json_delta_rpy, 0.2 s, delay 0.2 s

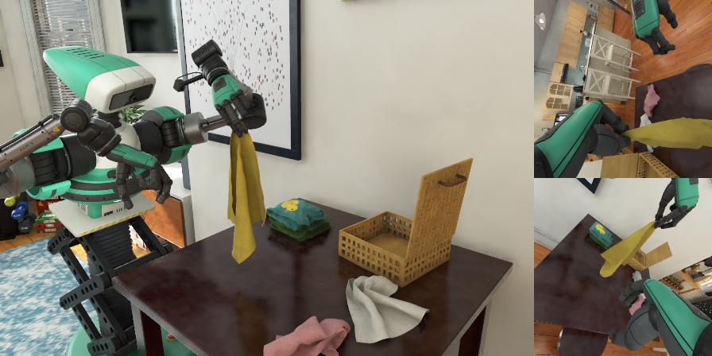R 499 -152 1027, 9 -4 -100, 34 94 0, 50, tips 15 14 124, 24 79 125, 6 80 125, -10 40 66, -22 39 60. L 548 105 1141, 37 33 -86, -67 75 0, 0, tips 14 -39 125, 24 -49 125, 7 -50 125, -10 -43 56, -22 -42 51. Camera 1264 -603 1352, -63 71 -32, 75 66 -3

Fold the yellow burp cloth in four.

{"right": {"position": {"x": 1.7, "y": -3.6, "z": -7.4}, "rotation": {"roll": 2.9, "pitch": 2.7, "yaw": -6.0}}, "left": {"position": {"x": 1.5, "y": -2.7, "z": 0.6}, "rotation": {"roll": 0.6, "pitch": -1.0, "yaw": 0.3}}}
